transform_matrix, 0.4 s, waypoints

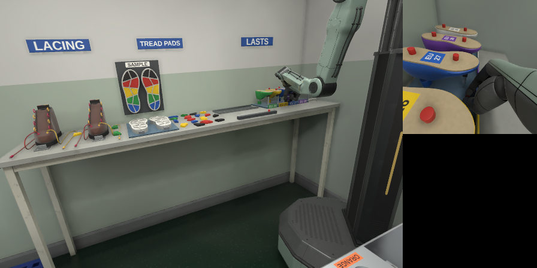R 282 -524 848, 26 -35 -90, -85 -53 -4, 0, tips 20 43 148, 22 67 150, 8 52 84, -13 49 75. Base. Camera 292 1085 1111, 38 -87 -31, -92 -38 -7
matrix: 0.462 -0.848 0.258 0.282 -0.775 -0.528 -0.347 -0.524 0.431 -0.040 -0.902 0.848; gripper: 0.000; thumb: 0.020 0.043 0.148; index: 0.022 0.067 0.150; middle: 0.008 0.052 0.084; ring: -0.013 0.049 0.075
base: 0.000 0.000 0.000

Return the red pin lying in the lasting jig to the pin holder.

matrix: 0.572 -0.756 0.318 0.288 -0.692 -0.653 -0.309 -0.516 0.441 -0.043 -0.896 0.847; gripper: 0.001; thumb: 0.020 0.045 0.148; index: 0.022 0.066 0.149
